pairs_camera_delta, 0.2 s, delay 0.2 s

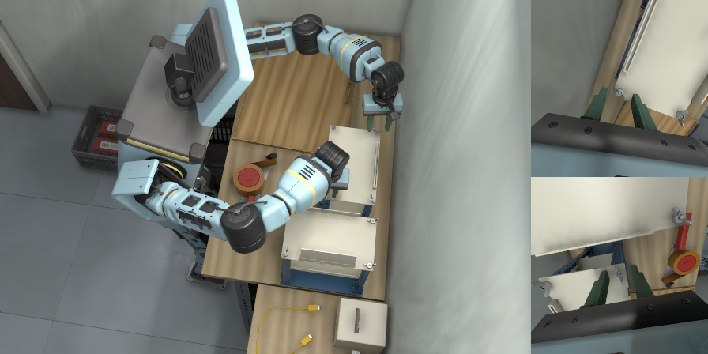R 179 46 1672, 2 46 89, -99 -9 7, 38. L 350 -155 1749, 4 61 79, -100 2 4, 42. Base. Camera 1778, -2 -46 -89

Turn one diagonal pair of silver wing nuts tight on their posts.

R: position x=+0 y=-4 z=-8 rotation rx=-0.9 ry=-21.1 rz=-40.4 grip=-1 | L: position x=-1 y=+1 z=-1 rotation rx=-6.0 ry=-20.0 rz=-40.9 | base forward=+0 left=+0 turn_left=+0.0
